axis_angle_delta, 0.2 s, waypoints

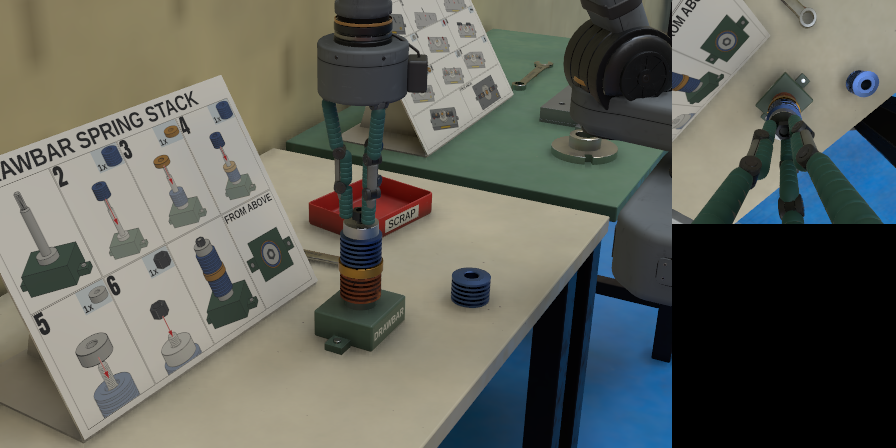R 441 199 162, 0 0 -100, -7 -100 0, 19. Camera -71 1151 631, 45 -79 -41, -87 -50 0

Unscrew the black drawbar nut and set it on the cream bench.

position: 0.0 0.0 0.0; rotation: 0.00 0.00 1.00 6.5; gripper: 2.9
